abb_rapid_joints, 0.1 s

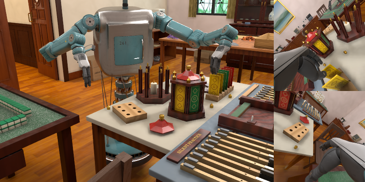R joints 24 59 -10 124 47 -82 34, 474 -346 150, 0 0 -100, 100 0 0, 96, tips 15 -12 123, 21 106 124, 4 106 125. L joints 69 34 -25 57 73 -89 -55, 619 328 167, 0 0 -100, -51 86 0, 26, tips 15 -27 124, 21 -67 125, 4 -67 125. Torso joints 278. Base. Camera 1723 -533 544, -88 32 -34, 35 94 -1
T_ROB_R: MoveAbsJ [24.2,58.6,-9.9,124.0,46.7,-82.0,33.7], vmax, fine, tool0;
T_ROB_R: g_MoveTo 96.0;
T_ROB_R: Set_thumb [15.0,-12.0,123.1];
T_ROB_R: Set_index [21.2,105.6,124.3];
T_ROB_R: Set_middle [4.0,106.3,125.3];
T_ROB_L: MoveAbsJ [68.5,34.3,-24.8,56.5,72.6,-88.7,-55.4], vmax, fine, tool0;
T_ROB_L: g_MoveTo 25.8;
T_ROB_L: Set_thumb [15.1,-26.6,124.1];
T_ROB_L: Set_index [20.7,-67.5,125.4];
T_ROB_L: Set_middle [4.3,-67.4,125.1];
Set_torso [278.5];
Set_base [0.0,0.0,0.0];

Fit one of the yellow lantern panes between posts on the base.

T_ROB_L: MoveAbsJ [66.9,34.1,-24.7,56.3,72.5,-87.3,-56.4], vmax, fine, tool0;
T_ROB_L: g_MoveTo 19.0;
T_ROB_L: Set_thumb [15.0,-30.6,124.1];
T_ROB_L: Set_index [20.7,-62.5,125.4];
T_ROB_L: Set_middle [4.3,-62.4,125.1];
Set_base [0.0,-0.1,0.0];
